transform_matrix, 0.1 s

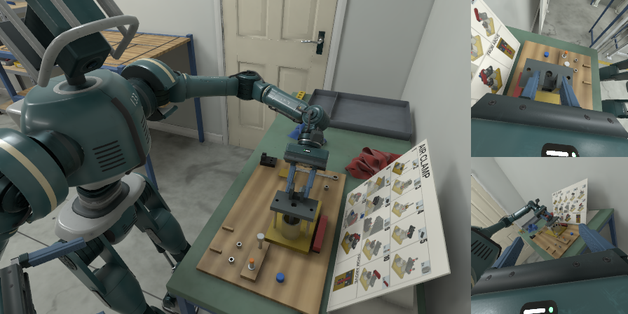R 293 -302 1149, 57 82 -7, 77 -57 -30, 110. L 525 139 1017, -1 -76 -65, -100 2 0, 38. Base. Camera 600 -424 1542, -33 73 -60, 92 39 -3
right matrix: 0.284 0.768 0.574 0.293 -0.118 -0.566 0.816 -0.302 0.951 -0.300 -0.070 1.149; gripper: 0.110
left matrix: -0.011 -1.000 -0.012 0.525 -0.646 0.016 -0.763 0.139 0.763 0.000 -0.646 1.017; gripper: 0.038
base: 0.000 0.000 0.000

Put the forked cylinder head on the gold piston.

right matrix: 0.284 0.768 0.574 0.293 -0.118 -0.566 0.816 -0.302 0.952 -0.299 -0.070 1.149
left matrix: -0.022 -1.000 -0.014 0.524 -0.644 0.025 -0.765 0.139 0.765 -0.008 -0.644 1.008; gripper: 0.000
